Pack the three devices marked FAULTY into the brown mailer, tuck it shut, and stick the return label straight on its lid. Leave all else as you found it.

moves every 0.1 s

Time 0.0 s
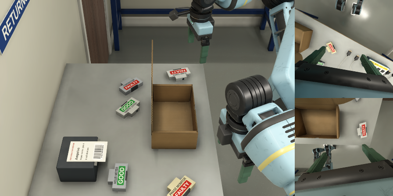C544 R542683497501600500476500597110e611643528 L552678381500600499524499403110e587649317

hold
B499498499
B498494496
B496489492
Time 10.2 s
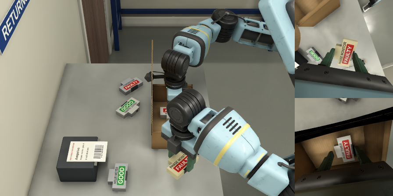C544 R522726470500600500500500600066e568678532 L523705401500600500569500427055e582668353

R500453502500500500514e506475495 L499499549500522500500e485495530
R501452510499499501500 L499500556500525500500e484494536
R500458522499496503500 L499500558501526500500
R499476539498493505500 L499500559501526500500
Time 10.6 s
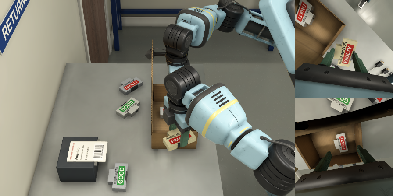C544 R522707476497600498496502600080e571669534 L523705425500600500537500407055e575666367

R499494552497490506500 L499501558500526501500
R499503559496489506500 L499505556500525501500
R499505559496489506500e521509557 L498511551500523500500
R496505557496489507500 L498526533500515500500
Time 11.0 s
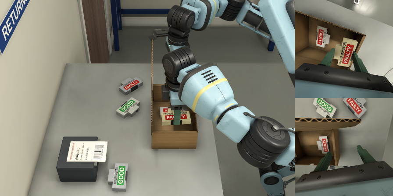C544 R521708501488599491480506598080e578672558 L523708448500600500503500400055e569668387

R492504556496488508500 L499541515500507500500
R482504553496487508500 L500544503
R471503547496486509500 L500540500e496517494
R457502535496487510500e501509504 L500530499e497512495
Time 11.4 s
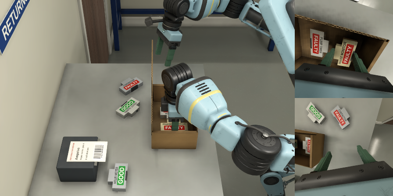C544 R512709522478596481460509591080e586678573 L523726450500600500500500400055e567676387

R448501521497487510500e489505487 L500522499e499508496
R444501506498488510500e480503473 L499511499
R444501496498489509500
R453504481498489510500
